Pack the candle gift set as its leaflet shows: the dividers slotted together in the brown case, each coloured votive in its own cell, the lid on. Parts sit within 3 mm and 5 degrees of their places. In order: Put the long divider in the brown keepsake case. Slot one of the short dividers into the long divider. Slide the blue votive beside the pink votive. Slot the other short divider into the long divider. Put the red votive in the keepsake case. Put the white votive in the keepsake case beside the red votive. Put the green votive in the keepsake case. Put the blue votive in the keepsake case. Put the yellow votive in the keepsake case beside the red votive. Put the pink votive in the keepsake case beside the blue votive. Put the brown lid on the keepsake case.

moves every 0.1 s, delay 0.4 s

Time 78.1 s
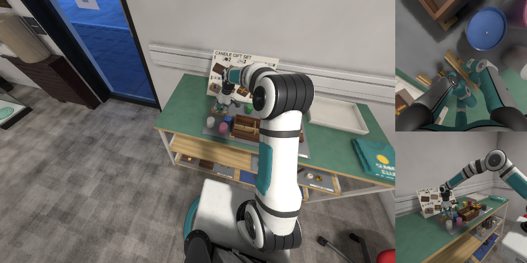C556 R541660403500600500404500528036t500528600i517494646m515520647r486520647l483494646e548551312

Ri494502500m504506499r496505499l506503500
hold
Ri494502500m505506500r496506500l506502500
Ri494502499m505506501r495507501l506502499
Ri493503499l506502499
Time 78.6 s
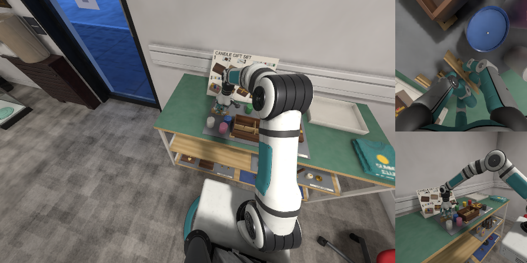C556 R541660403500600500404500528036t500529600i517494647m515520647r486520647l483494646e548552312

hold
hold
Ri496501497l505501498
Ri494501496l508501497
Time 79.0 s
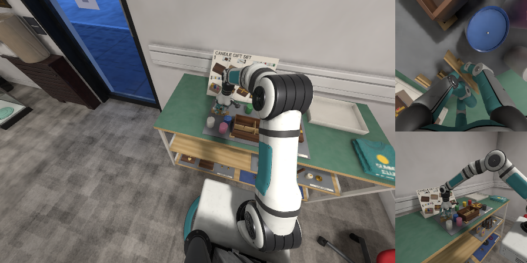C556 R541660403500600500404500528047t500528600i510496647m520527646r481527646l490497646e548552312

Rl510501495
Ri492501495l511501494
Ri491501494l511501493
Ri489501493l511500493
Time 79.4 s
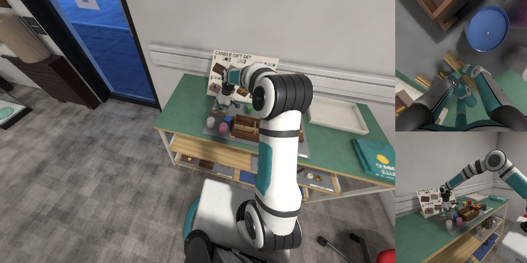C556 R541660403500600500404500528051t500529600i508498646m521529647r479529647l492498647e548552312

R501498499
R501493499
R501486499
R503480495500504500500
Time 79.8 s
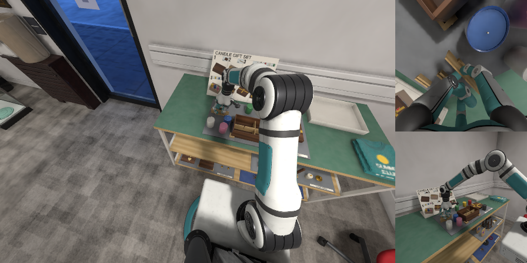C556 R541660403500600500404500528051t500529600i508498646m521529647r479529647l494499646e548552312

R507475491500510500500
R511467486500517500500
R514461482500524500500
R517460479500528500500
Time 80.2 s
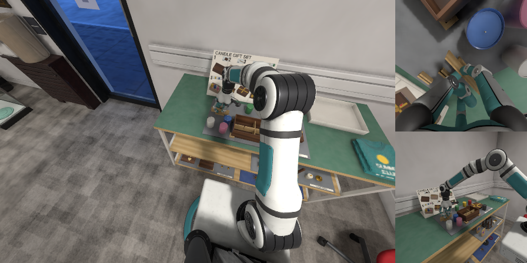C556 R541657403500600500404500529051t500528600i508498646m521529647r479529647l494498646e548551311

R520463476500528500500
R524473471499528500500
R528484466499529500500
R530495464500529500500
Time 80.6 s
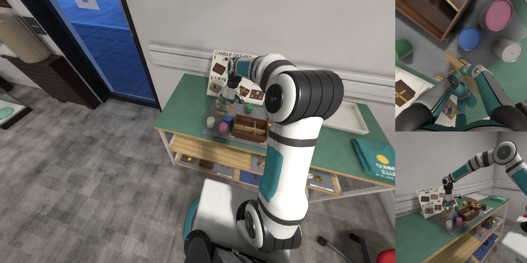C556 R546642397500600501417500556051t500529600i508498646m521529647r479529647l494498646e550544303

R530504463500528500500
R528513465499527500500
R526518469499525500500
R520516476500520500500
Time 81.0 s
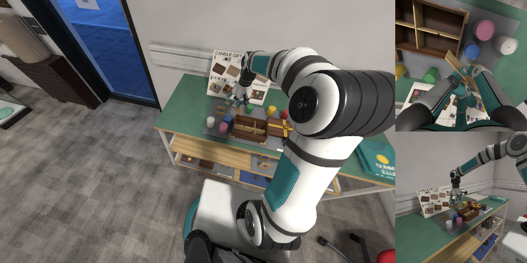C556 R557632384500600501449500586051t500528600i508498646m521529647r479529647l494498646e553536289

R513511483500514500500
R506505491
R502501497
R501499499500500500500
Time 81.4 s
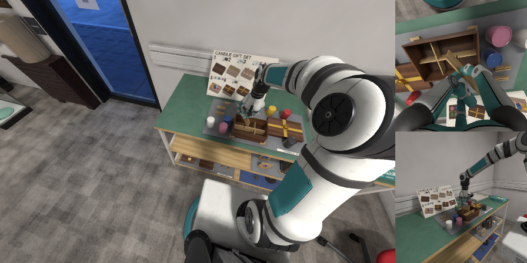C556 R568639370500600500486500599051t500529600i508498646m521529647r479529647l494498646e556532279

hold
hold
hold
R501505499500500501500
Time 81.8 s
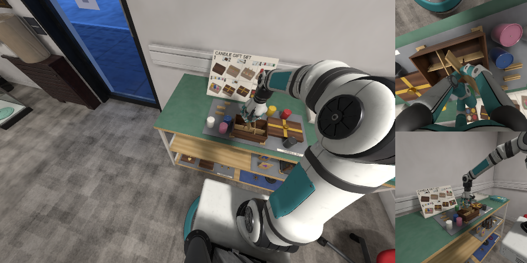C556 R571641367500600500495500600051t500528600i508498646m521529647r479529647l494498646e557531278

R501510498501500503500
R501510498501504502500
R500507498500508501500
R499506499500513500500
R499505499501516500500
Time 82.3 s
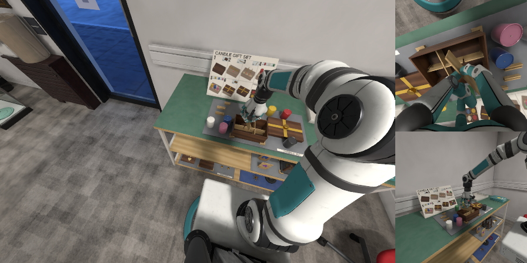C556 R571642367499600500495500600051t500529600i508498646m521529647r479529647l494498646e557531278

R498505499501516500500
R499505499500514500500
R500509499500509500500
R500512499
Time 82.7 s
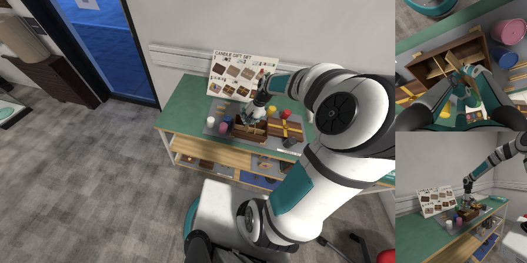C556 R570646367498600501507500600051t500529600i508498646m521529647r479529647l494498646e558532280

R500514498
R501515499
R501515499
R501513499
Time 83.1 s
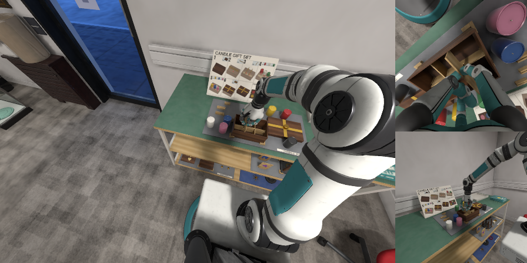C556 R570649367498600502527499596051t500529600i508498646m521529647r479529647l494498646e558532281

R500509498
R500507498
R500504499
hold
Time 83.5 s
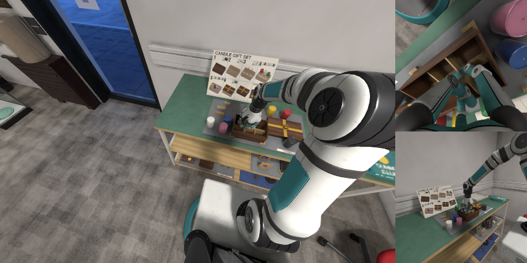C556 R570656367498600501527499596051t500529600i508498646m521529647r479529647l494498646e558534284

R501499499
hold
hold
hold
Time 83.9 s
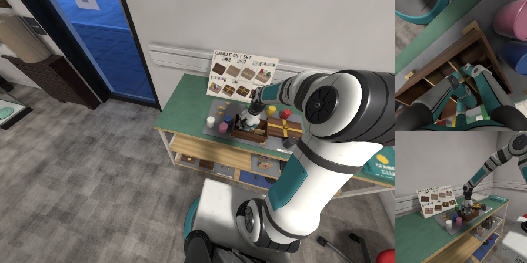C556 R570660367498600502527499596051t500528600i508498646m521529647r479529647l494498645e558534286

Ri506498501l494498501
hold
Ri506498501l494498501
Ri506498500l494498500
Ri506498500l494498500
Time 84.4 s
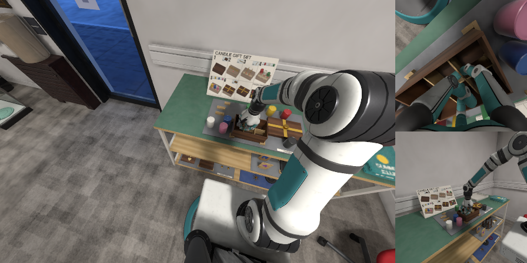C556 R570660367498600502527499596051t500529600i508498646m521529647r479529647l494498646e558534286

Ri504498500l495498500
hold
hold
hold
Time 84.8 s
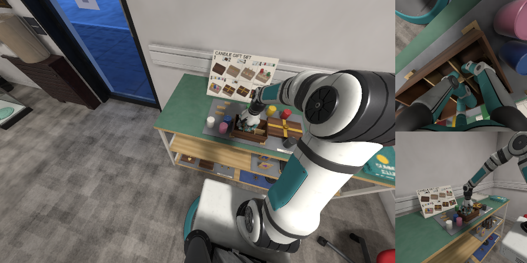C556 R570660367498600502527499596051t500528600i514496646m521529647r479529647l488496646e558534286

R501493499
R501485499
R500477499
R503474500
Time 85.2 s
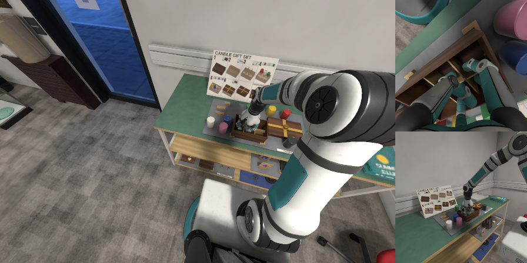C556 R570660367498600502527499596051t500529600i518494646m521529647r479529647l483494646e558534286

R516477504504501499500
R530483509508502497500
R540486512511502496500
R544487513512501495500
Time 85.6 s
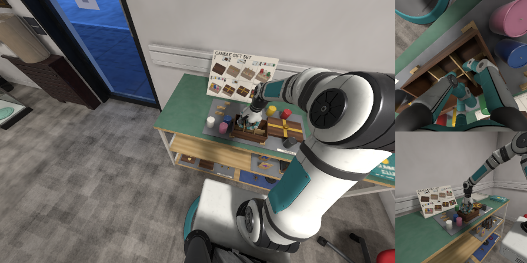C556 R570654367498600502527499596051t500529600i518494646m521529647r479529647l483494646e558533283

R546489513513502494500
R547492514513502494500
R547496514512502495500
R547499515511502495500
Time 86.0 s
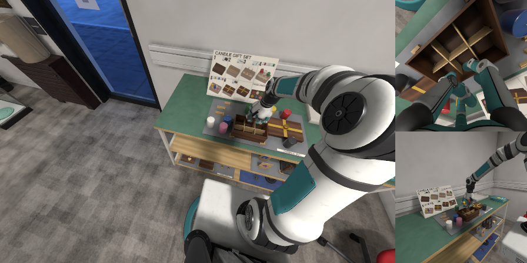C556 R583645372502599515529485595051t500528600i518494646m521529647r479529647l483494646e559532278

R547500515509502496500
R547501515506502498500
R547503515504502498500
R546506515504501498500
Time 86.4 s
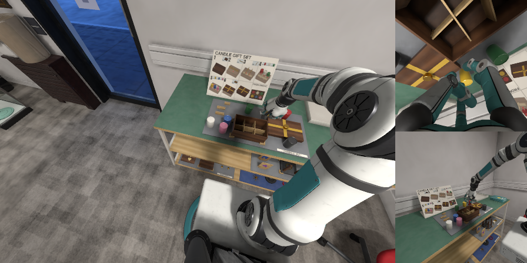C556 R604643379510594532530467589051t500529600i518494646m521529647r479529647l483494646e563532278

R544508515504501498500
R542509514504502498500
R533507510503502499500
R522504506502501499500
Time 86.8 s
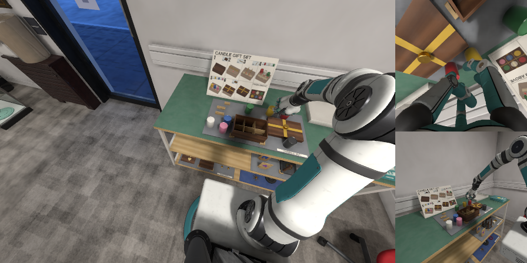C556 R625644387514591539531458586051t500529600i518494646m521529647r479529647l483494646e571535284

R511501503
hold
R500499499501500500500
hold
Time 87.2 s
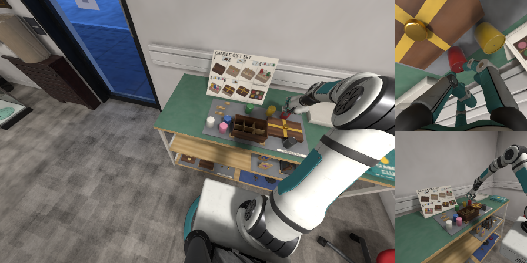C556 R641648392516589543532454583051t500529600i518494646m521529647r479529647l483494646e580542291

hold
hold
hold
R499500499
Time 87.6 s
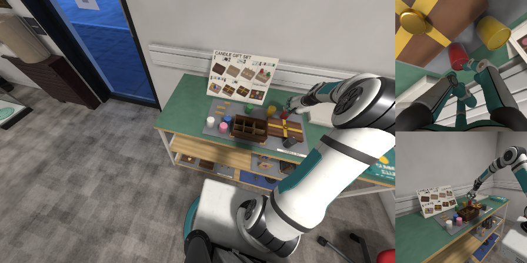C556 R643648393517588544532453582051t500529600i518494646m521529647r479529647l483494646e582543292

hold
R499499499
hold
hold
hold
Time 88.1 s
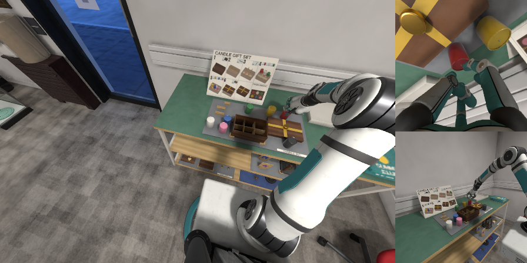C556 R643648393517588544532453582051t500528600i518494646m521529647r479529647l483494646e581543292

Ri506498500m507510501r493510501l494498500
Rm509513503r491512503
Ri506498499m509513502r491512502l494498499
Ri506498499m509513501r491513501l494498499
Ri507498500m509513500r491513500l493498500
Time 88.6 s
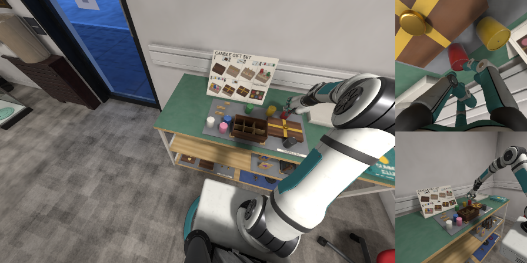C556 R642648393517588544532453582051t500529600i518494646m522529647r479529647l483494646e581543292

Ri508497501m509513500r491513500l491497501
Ri509497501m509513499r490513499l490497501
Ri509497501m509513498r490513498l491497501
Ri506498500m509513497r490513497
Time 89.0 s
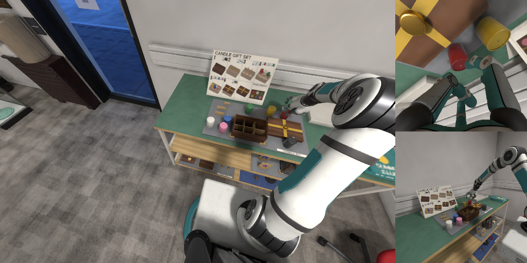C556 R642648393517588544532453582076t500529600i525492645m532545649r468544649l476492645e581543292

Rm509513496r491513496
Rm509512495r491513495
Rm509512494r491512494
R500500500m509512494r491512494
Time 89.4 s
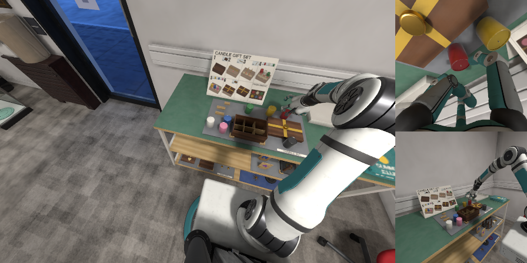C556 R642648393517588544532453582101t500528600i535489647m543560648r457560648l466489646e581543292

R502506503m509512493r491512493
R503513507t500499498m509511492r492512492
R503514507t500499499m507509493r493510493
R503510505m505507495r495507495
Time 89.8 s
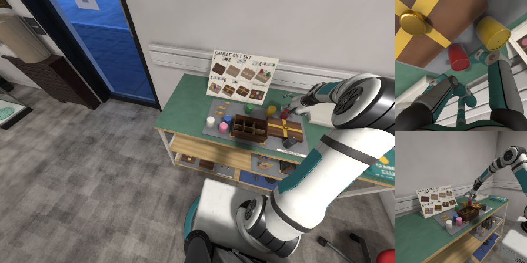C556 R642648393517588544532453582125t500528600i537488646m554574643r446574643l464488647e581543292

R501505502t500500501r496505497
Rm503504498r497504497
Rm503504498r497504497
Rt500500499m503504497r497504497
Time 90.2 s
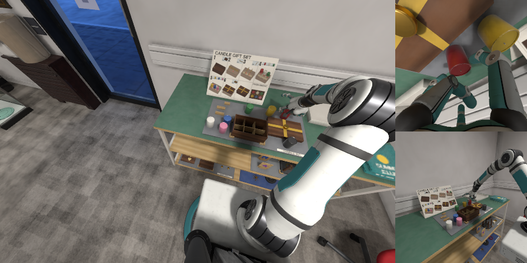C556 R644653396517588544532453583146t500528599i537488646m563587635r437587635l464488647e583546295

Ri493502501m503504497l508503501
Rt500499500
Rt500500501i492503500l508503499
Ri494502499l505502499
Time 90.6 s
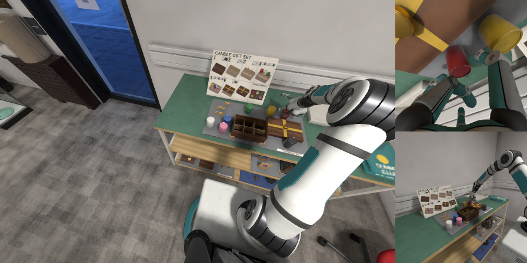C556 R644654396517588544532453582155t500528600i537488646m567592632r433593631l464488647e584547297

Rl504501499
Rt500500501i494502499l505501499
Rt500500502i491503498l507502498
Rt500501504i489503497l509502497
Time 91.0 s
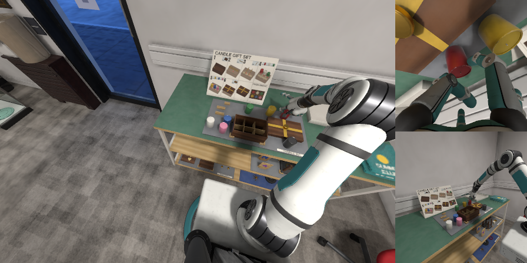C556 R644654396517588544532453582158t500528600i530490647m569596629r431595629l470490647e584547297

Rt500501505i488503496l511502496
Ri487502495l512502495
Rt500500503i487500495l514502495
hold
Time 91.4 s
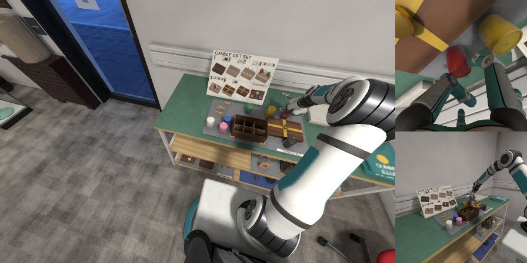C556 R644654396517588544532453582158t500528601i529492647m569596629r431595629l471491647e584547296

hold
R498489499500499500500
R494477498500497500500
R486465496500493500500
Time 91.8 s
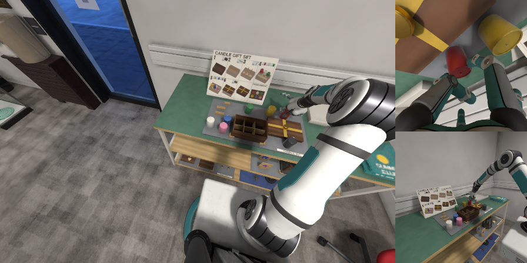C556 R644654396517588544532453582158t500529606i528492647m569596629r431595629l471491647e584547296

R477459493500488500500
R468462492500485500500
R460471491500485500500
R453484489500485500500
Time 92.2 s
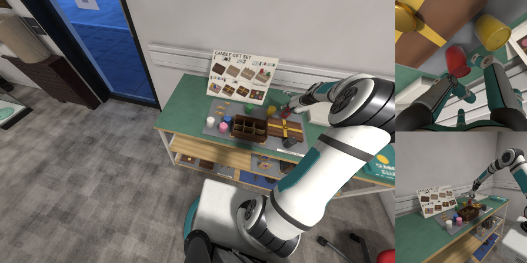C556 R642648396515588544529453584158t500529607i528491647m569596629r431595629l471491647e582545294

R449493488500485500500
R448498488499485501500
R449499488499485501500
R449500488500485501500
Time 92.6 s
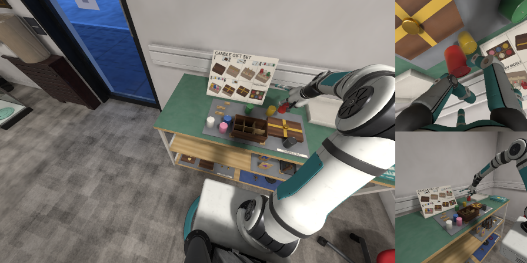C556 R626634393506588547510453588158t500529607i528491647m569596629r431595629l471491647e575537286

R449499488500484501500
R449500488500484501500
R449501488500485500500
R450501488500485500500
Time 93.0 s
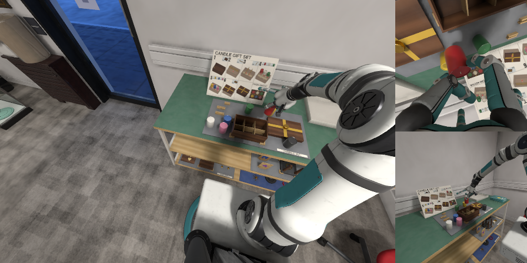C556 R603633388495589546490453588158t500529607i528491647m569596629r431595629l471491647e567532278

R453501489500486501500
R463501491500489501500
R475500493500492501500
R487500496
